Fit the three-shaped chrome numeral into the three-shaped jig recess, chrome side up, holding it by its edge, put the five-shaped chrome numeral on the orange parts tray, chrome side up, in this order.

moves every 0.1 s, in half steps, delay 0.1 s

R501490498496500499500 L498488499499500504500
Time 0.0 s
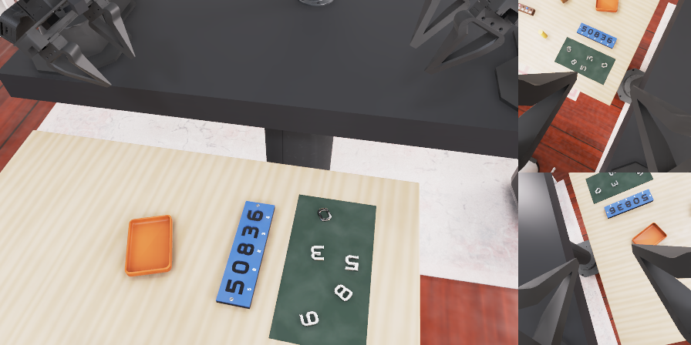C550 R446593382556581482470499405066 L546580362450586489495509599066

L495496497498500499500
L490504491500500494492
L479530478501498482500
L466560464502498468492
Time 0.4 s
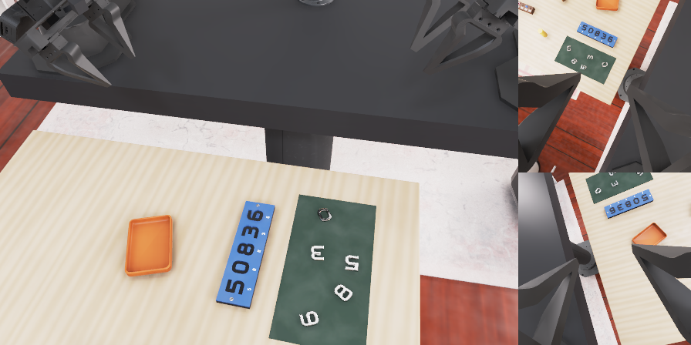C550 R446593382556581482470499405066 L546581362452587489495509599058

L455588453504498455500
L446606446506500446493
L443616441506500439500
L442622439506500438497
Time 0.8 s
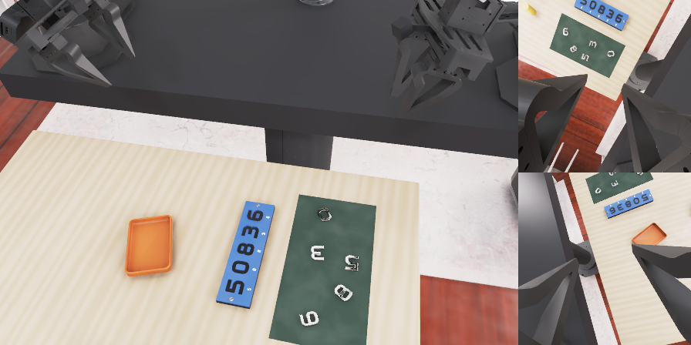C550 R446593382556581482470499405066 L540595355474596492495507600043

L440626438506498438500
L440628438506498438500
L441624441506498439500
L443614443505500441500
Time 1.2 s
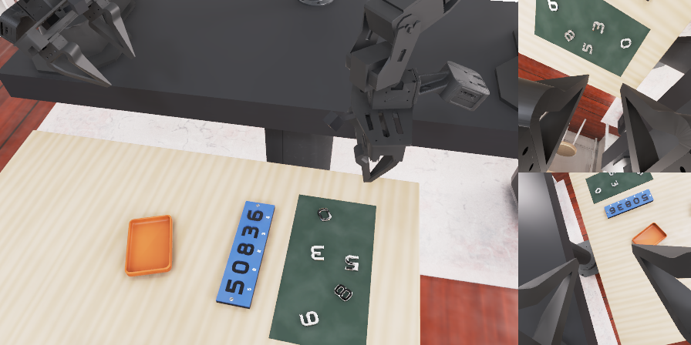C550 R446593382556581482470499405066 L532615346508600496496504600040

L449602451505500450500
L455588459505500458500
L463574469502500469500
L468562481501502480500
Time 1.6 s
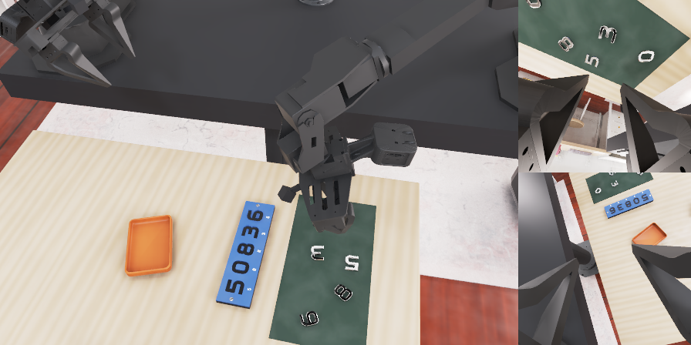C550 R446593382556581482470499405066 L525632339535594500497501600040

L474544489
L479528494499502496500
L483512495498502499500
hold
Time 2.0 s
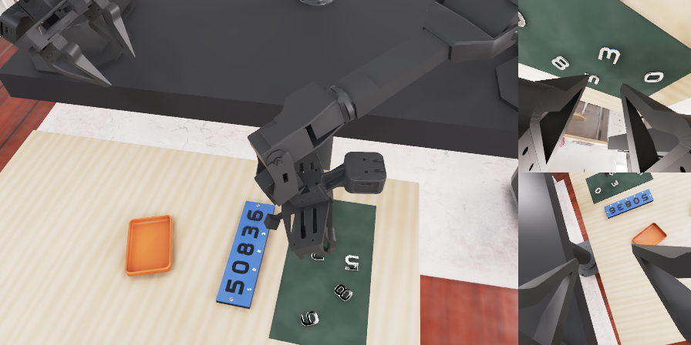C550 R446593382556581482470499405066 L522641337542591501497500600040

hold
hold
hold
L490488497
L488490497499502504500
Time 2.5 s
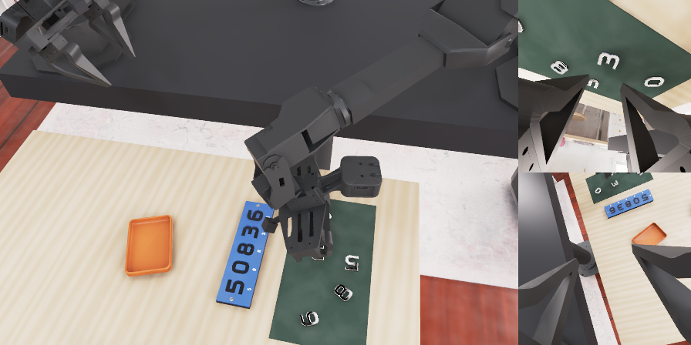C550 R446593382556581482470499405066 L521642337542591501497500600040

L486498498
L486504498
L484508498501500504500
L482510499
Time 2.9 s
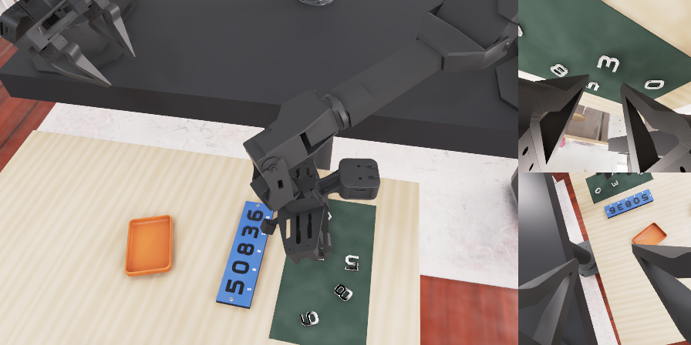C550 R446593382556581482470499405066 L521643337542591501498500600040

L482510497
L486506496501502504500
L488502497
L488496497
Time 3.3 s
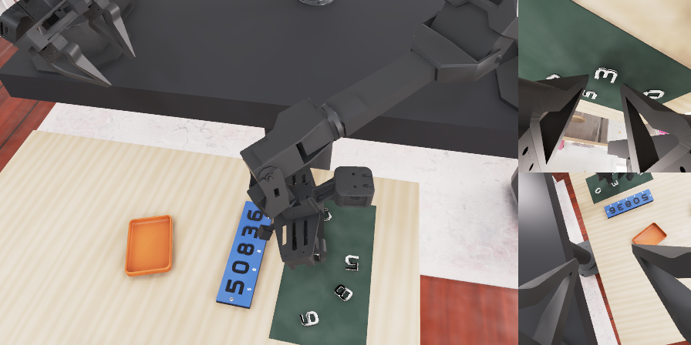C550 R446593382556581482470499405066 L519647337542591502498499600040

hold
L490490497
hold
hold
L492490498499500504497
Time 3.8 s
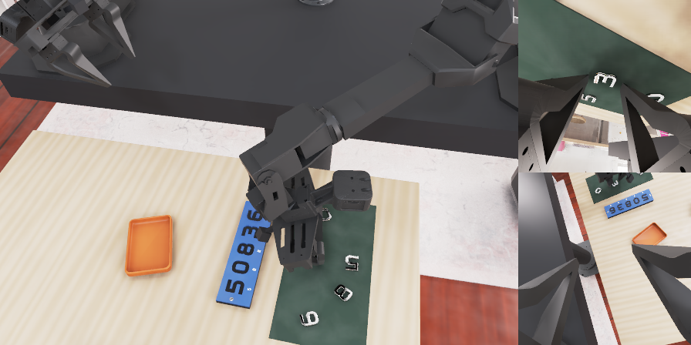C550 R446593382556581482470499405066 L519648337542591502498498600040

hold
L492490498497500503497
hold
L492490498497500503497
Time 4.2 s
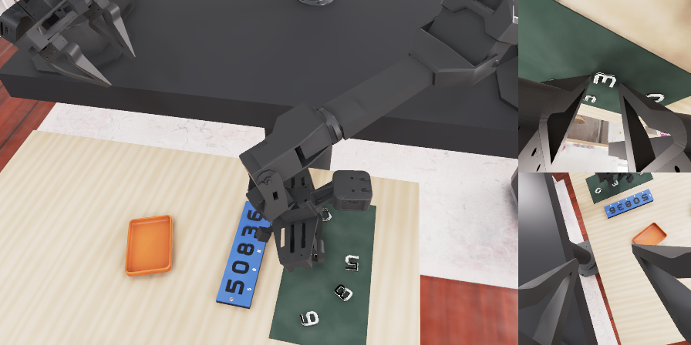C550 R446593382556581482470499405066 L519648337542591502498498600035

hold
L493490496497500503497
hold
L493490496497500503497
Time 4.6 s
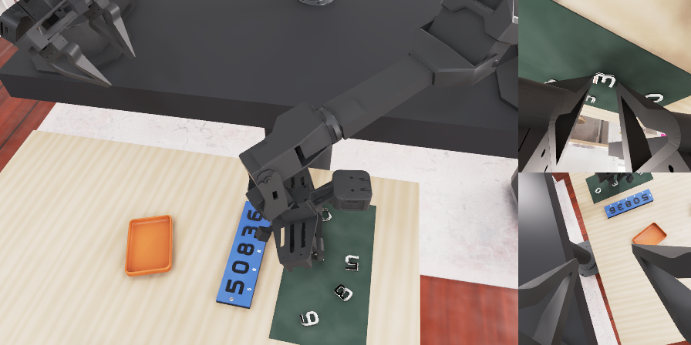C550 R446593382556581482470499405066 L519648337542591502499498600029

hold
L493490496497498503497
hold
L493490496497498503497
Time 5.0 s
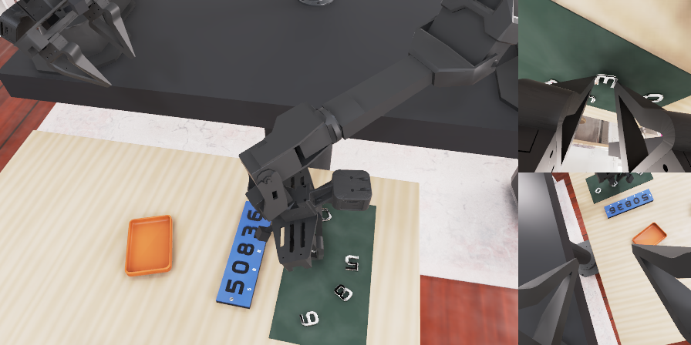C550 R446593382556581482470499405066 L519648337542591502499498600025

hold
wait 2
L488458493496500507493
R501488496 L482428489495502511500
L479410492495512511493
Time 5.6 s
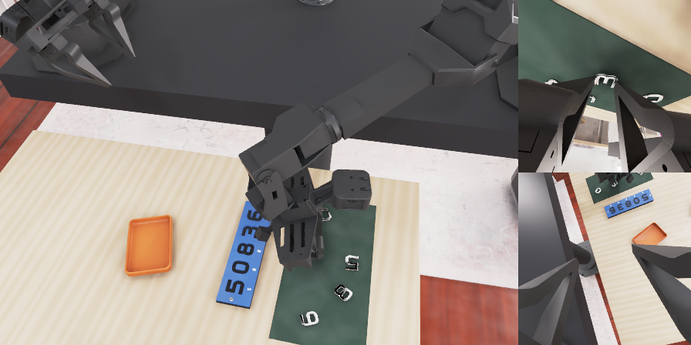C550 R446593382556581482470499405066 L519648337542591502498499600024

L470398496496526514500
L454396502500552516500
L439406513501578519500
L426420520504600522500
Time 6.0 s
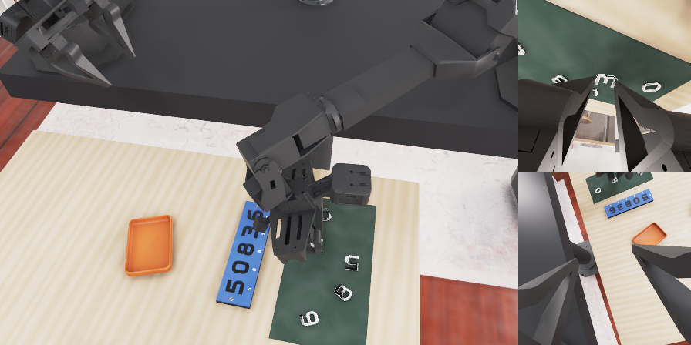C550 R446593382556581482470499405066 L518643337541591499510496599024

L419428524506616524500
L418434530508624525500
L416436534510628523500
L414438535510628523500
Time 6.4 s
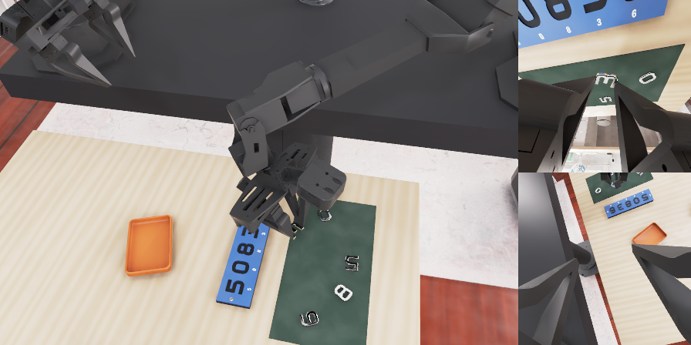C550 R446593382556581482470499405066 L508640341530594486563491577024

L416444535510626523500
L423466533511616520500
L435486528510602517500
L447492511507576514500
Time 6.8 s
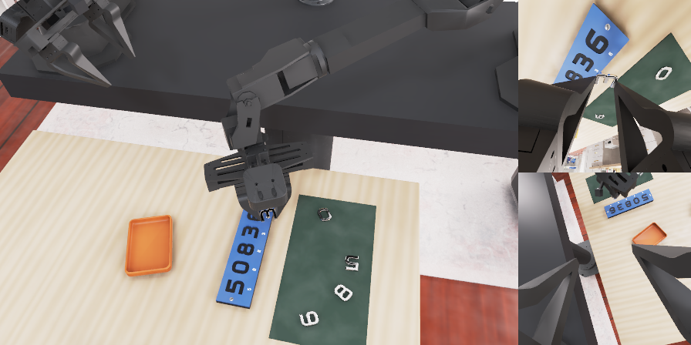C550 R446593382556581482470499405066 L498640347511598481598492518024

L458492495503548513500
L471492486501524511500
L478496482
hold
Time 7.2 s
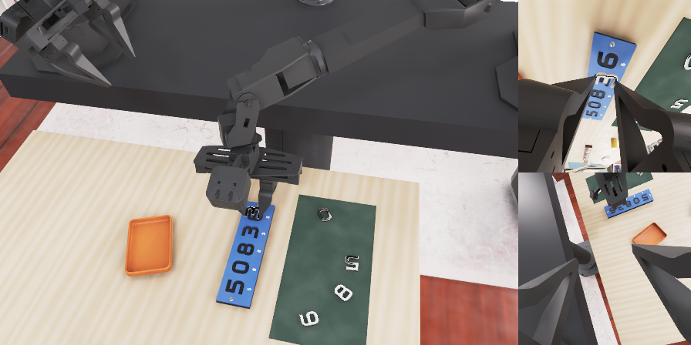C550 R446593382556581482470499405066 L492641349501599483599496484024

hold
hold
hold
L490484491
L489486489
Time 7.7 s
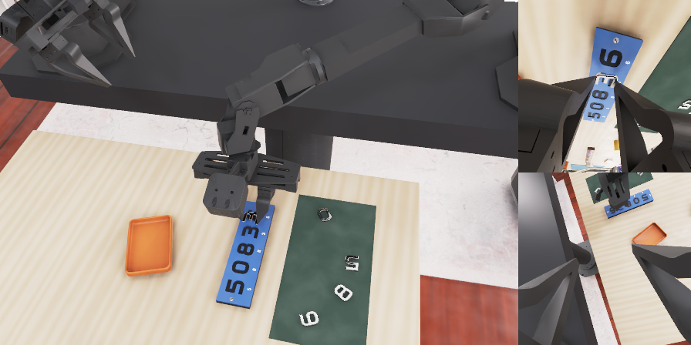C550 R446593382556581482470499405066 L491643347500599484598497483024

L489492487
L490496485498498506500
L490500485500498506500
L488500482
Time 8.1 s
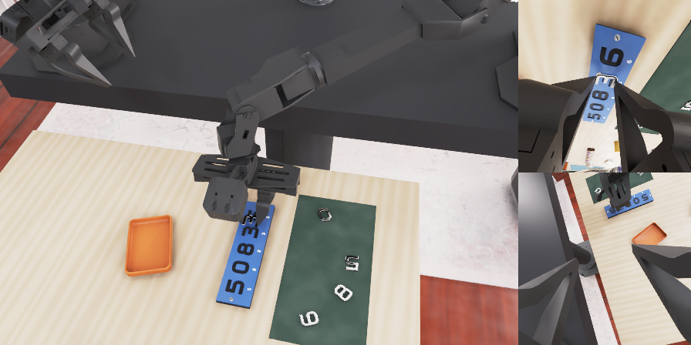C550 R446593382556581482470499405066 L491644346500599484598497483024

L488498484500498508500
L487494486
hold
hold
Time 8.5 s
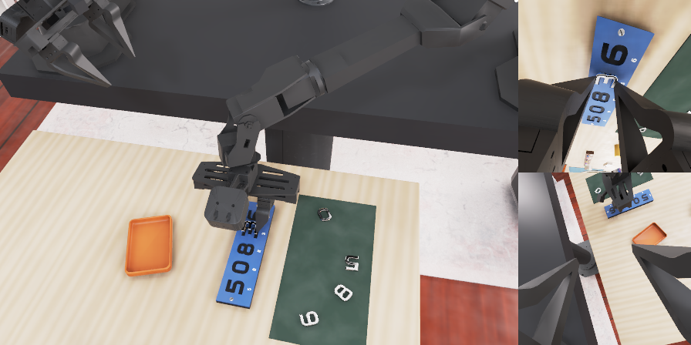C550 R446593382556581482470499405066 L491646345499599484599498484024

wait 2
L488462491496500507500
L485444486495498511500
L485440486
L485442486
hold
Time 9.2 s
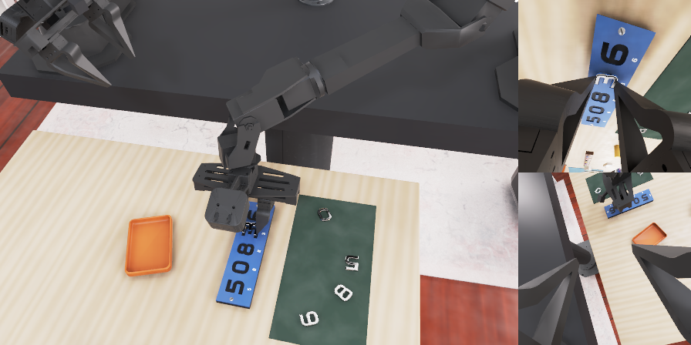C550 R446593382556581482470499405066 L491647345499599484599498484024

L485442488
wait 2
L488462493496500507500
L488478497497500503500
L488484497
L486486498
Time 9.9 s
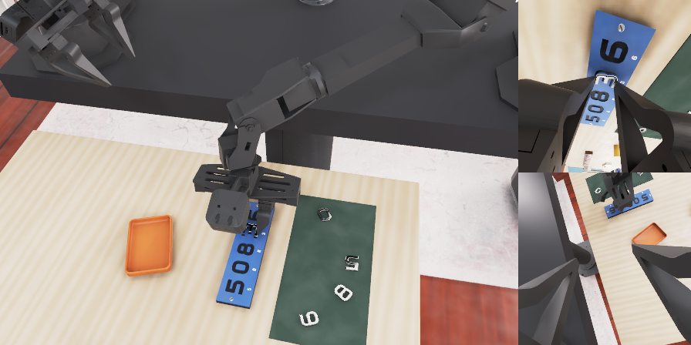C550 R446593382556581482470499405066 L491646344499599484599498484024

L487490501
L487488501
hold
hold
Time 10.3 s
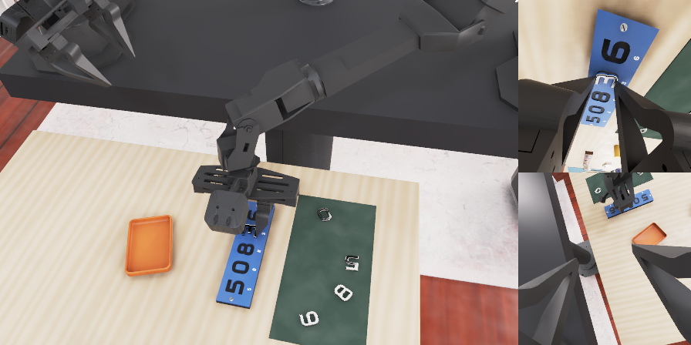C550 R446593382556581482470499405066 L491647344499599484599498485024

hold
L489482495
L488482491
L489482489
L489482487498502506500
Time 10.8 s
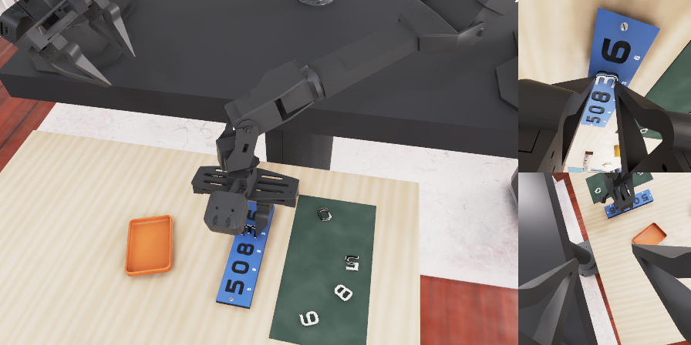C550 R446593382556581482470499405066 L491647344500599484599498485024

hold
hold
L490482489498500506510
L490482489497500505508
hold
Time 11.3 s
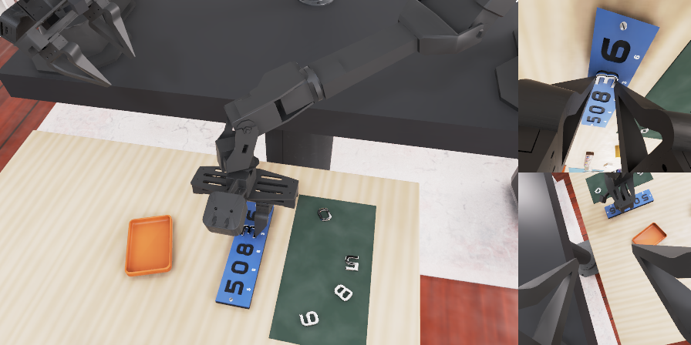C550 R446593382556581482470499405066 L490647344499599484599498484026

L492482492
hold
hold
hold
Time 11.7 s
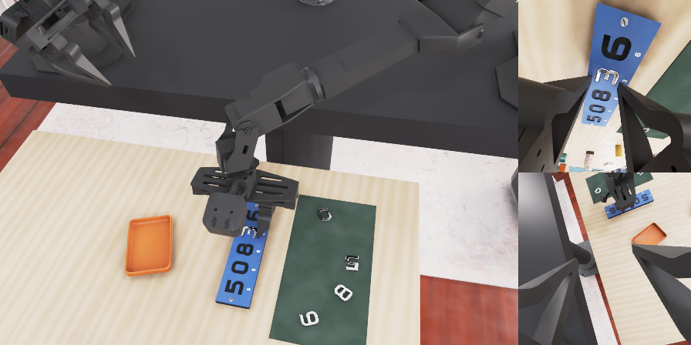C550 R446593382556581482470499405066 L490647343499599484599498484032

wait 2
L486450490498500508500
L483418487497502512500
L489402487501510513500
L497396487507522512503
L512394485518542519500
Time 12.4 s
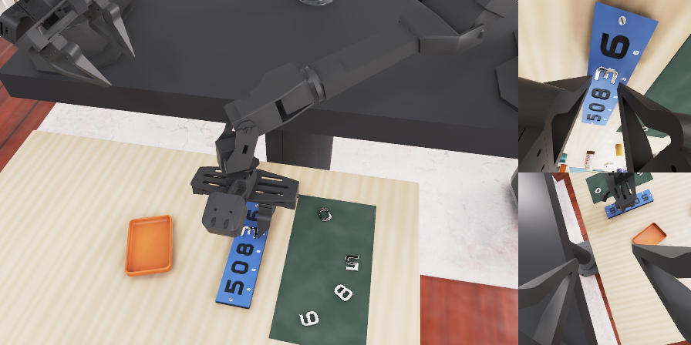C550 R446593382556581482470499405066 L491646343499599485598498482032

L527406483527560524500
L541420478531574533500
L548428474532578544500
L553434473525578552500
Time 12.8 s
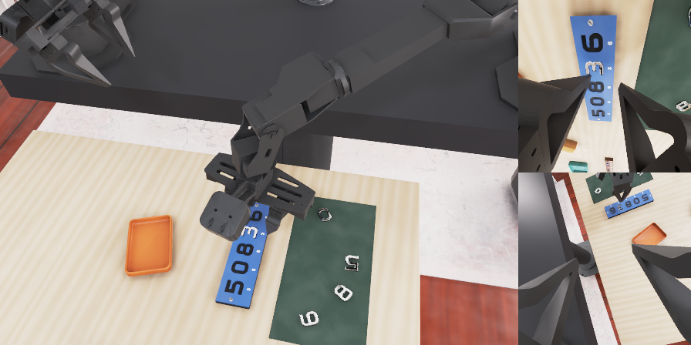C550 R446593382556581482470499405066 L495640342492600501589508455035

L555436471519572561503
L555438471509564567500
L553440471502556571500
L554442467491546574500
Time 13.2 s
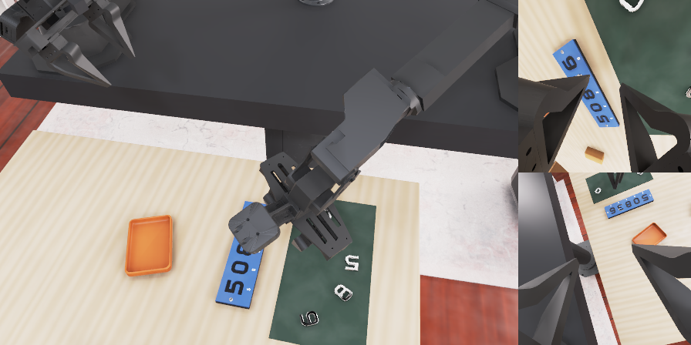C550 R446593382556581482470499405066 L505639340473593524556536425038

L555444465480540573500
L557446464468532572500
L558448462459526568500
L560452460450520561500
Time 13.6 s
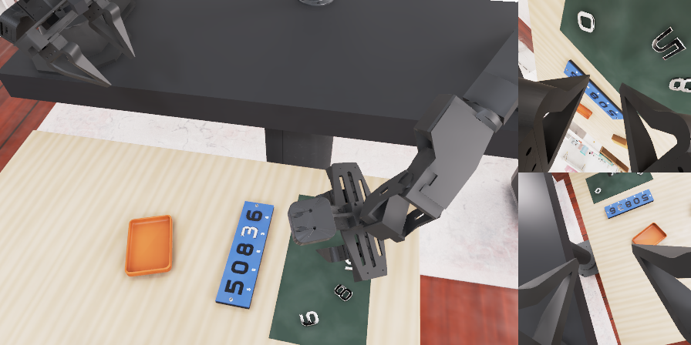C550 R446593382556581482470499405066 L515637337449580531518545413038

L561454458444514555500
L558460462441510544500
L549472465444506533500
L533494478459504520500
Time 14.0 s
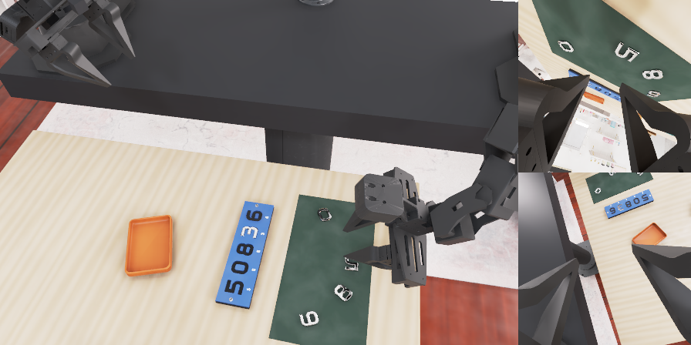C550 R446593382556581482470499405066 L525636333431569520495523403038

L518514488474502512500
L503516490486502507500
L494516492
L493512494
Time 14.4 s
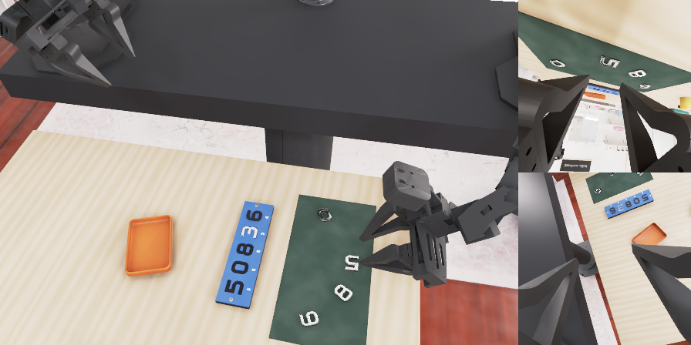C550 R446593382556581482470499405066 L529638331426566510491505401038

hold
hold
hold
L492494498499500502500
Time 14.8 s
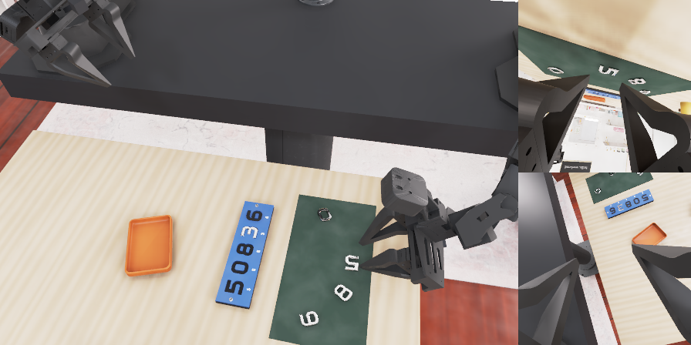C550 R446593382556581482470499405066 L529641331426567510491505401038

L491500502499502502500
L487506503501504502500
L483512502501506502500
L480512499
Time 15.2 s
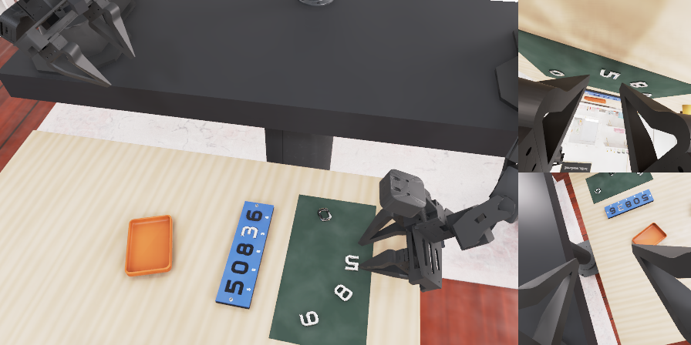C550 R446593382556581482470499405066 L529643332427567512490506401038

L480510499501506504500
L480506497
L483502495
hold
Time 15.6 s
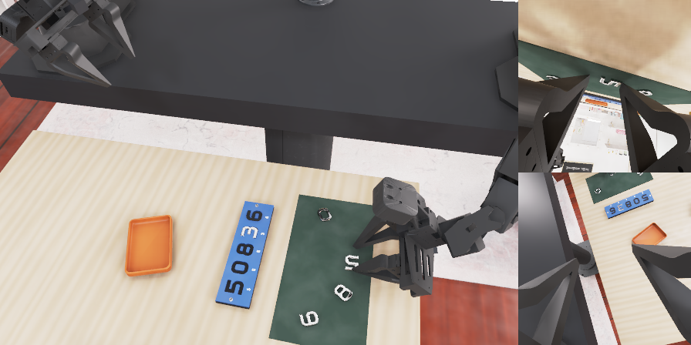C550 R446593382556581482470499405066 L528646332427566514488508401037

L486496496499502502500
hold
L490496499
L491496502499502502497
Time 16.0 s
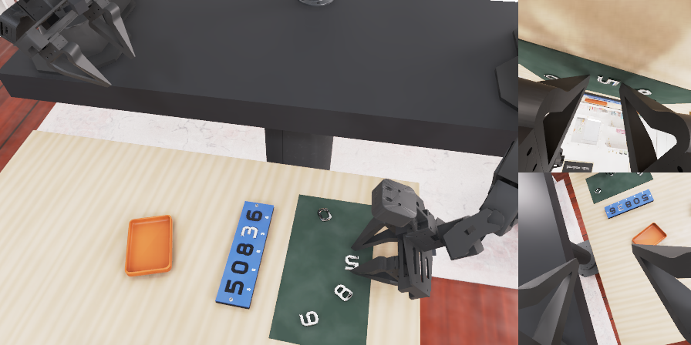C550 R446593382556581482470499405066 L527646331426566514487508401037

hold
L491496502499502502497
hold
L491496502499502502497
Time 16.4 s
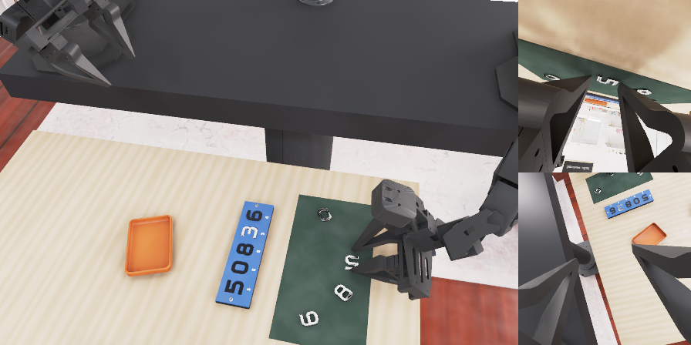C550 R446593382556581482470499405066 L527646331426566514487507401033

hold
L491496502499502502497
hold
L493496502499502502497
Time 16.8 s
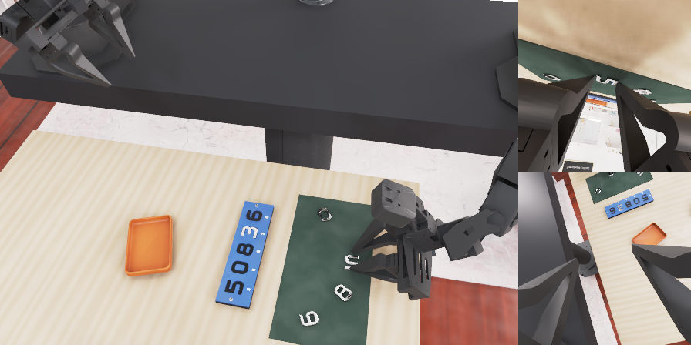C550 R446593382556581482470499405066 L527646331426566514487507401027

hold
L493496502499502502497
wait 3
L493472502497502503496
L491448502
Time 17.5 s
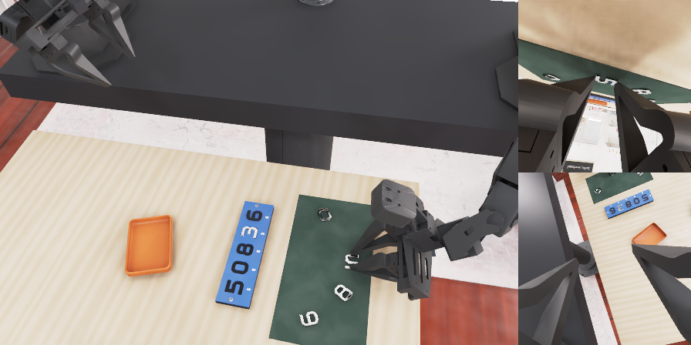C550 R446593382556581482470499405066 L527646331426566514487507401024

L487428501495502503500
L478414498
L458424503494500498500
L437450512498500491500
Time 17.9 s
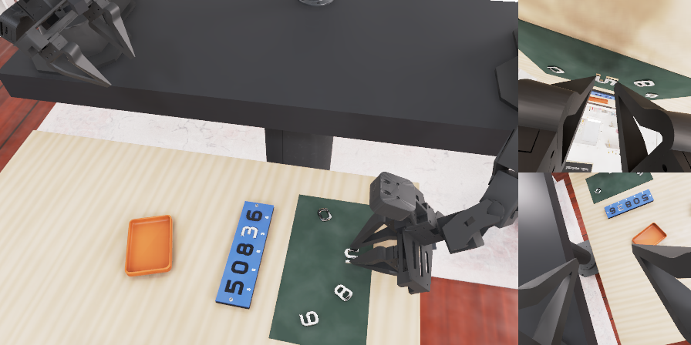C550 R446593382556581482470499405066 L526642332427567515487509401024

L403462515497498489500
L376466516493498488500
L357474518490494489500
L349486522490490489500
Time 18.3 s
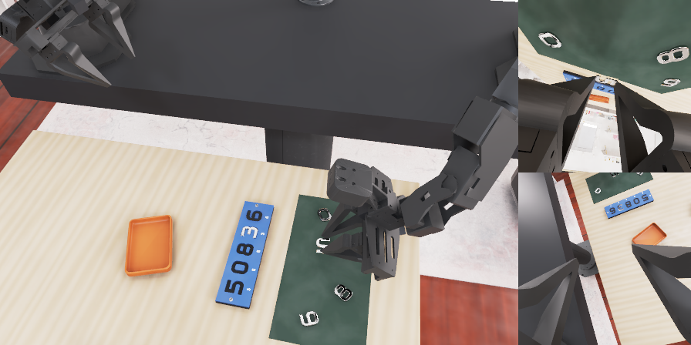C550 R446593382556581482470499405066 L514638335432572515491511401024

L343490520491486494500
L341490522490484499500
L339488521491480504500
L339486521489478510500
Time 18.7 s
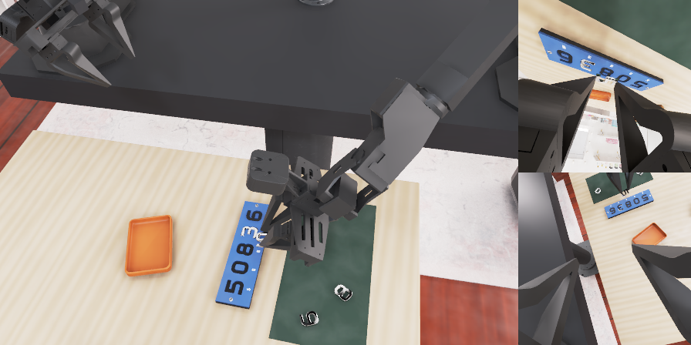C550 R446593382556581482470499405066 L491639338435576507500510400024

L342482520491474516500
L343482520492474521500
L354482521493476525500
L366484520495480528500
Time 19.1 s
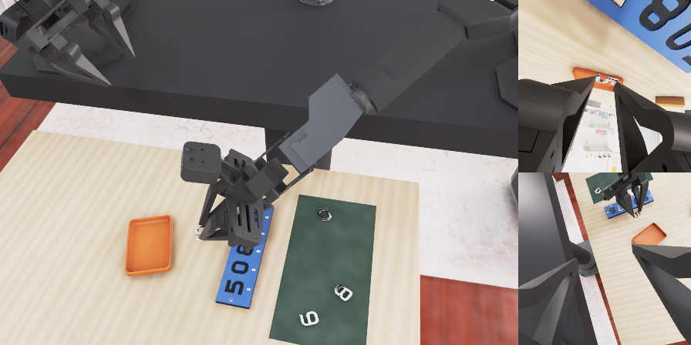C550 R446593382556581482470499405066 L469639341431572496514508401024

L393490515494484523500
L419498509495490519500
L445500504
L465496499495498511500
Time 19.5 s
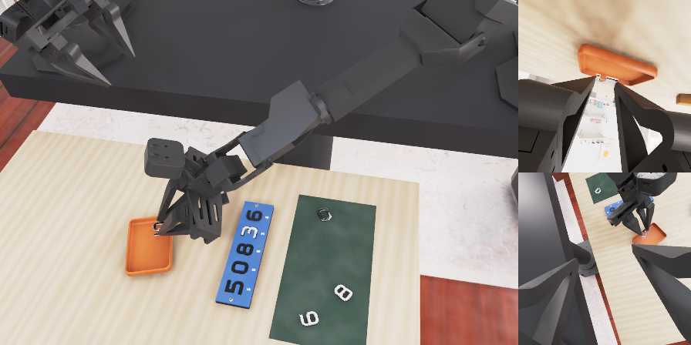C550 R446593382556581482470499405066 L454642344425566489522509403024

hold
hold
L486474496
hold
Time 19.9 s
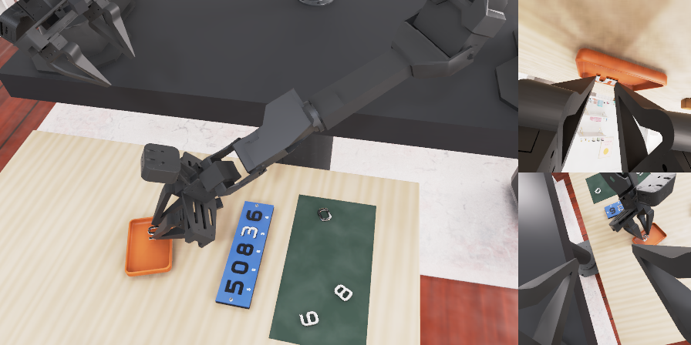C550 R446593382556581482470499405066 L452644344425565488522508403024

hold
L486478498
L486484498
L482490499
L482494499498500508500
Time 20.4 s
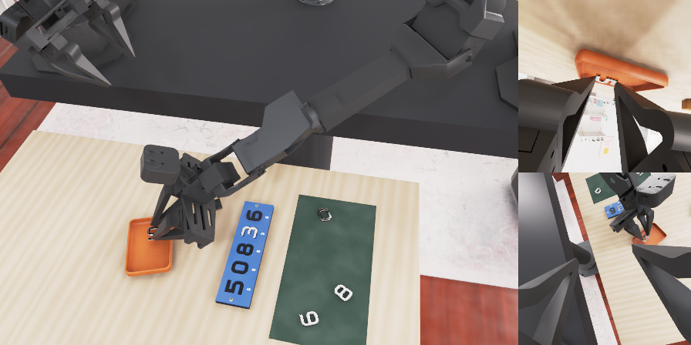C550 R446593382556581482470499405066 L451645344424564488522508403024

L482492499
L484488498
hold
hold
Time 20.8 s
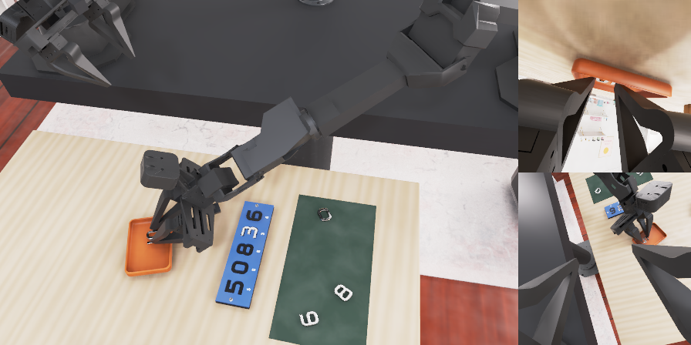C550 R446593382556581482470499405066 L450647344424564488522509403024

hold
hold
L490480499497500505510
L490480499497500505508
hold
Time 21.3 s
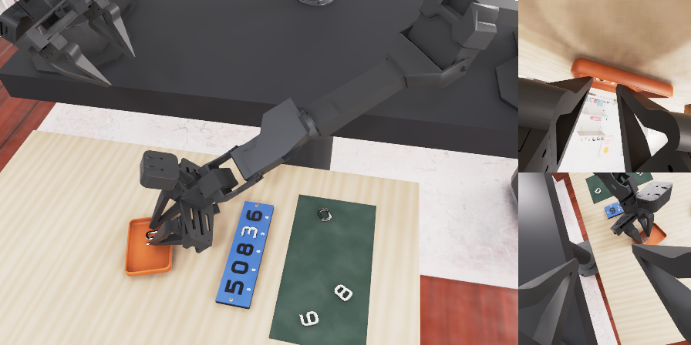C550 R446593382556581482470499405066 L450647344424563488522509403034

hold
L488458499498500506500
L484424500498500508500
L486394498497502510500
L491368495497502512500
